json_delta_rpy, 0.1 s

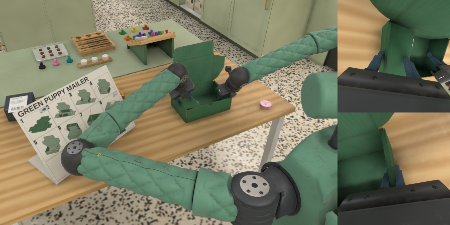R 724 -107 28, 54 0 -84, -1 -100 0, 9. L 717 110 81, 28 -32 -91, -10 -95 31, 56. Base. Camera -271 667 910, 70 -34 -62, -44 -90 0

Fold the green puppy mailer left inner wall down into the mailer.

{"right": {"grip": 0.07}, "left": {"position": {"x": 1.9, "y": 0.4, "z": -4.8}, "rotation": {"roll": 1.8, "pitch": -1.9, "yaw": 0.6}, "grip": 0.45}}
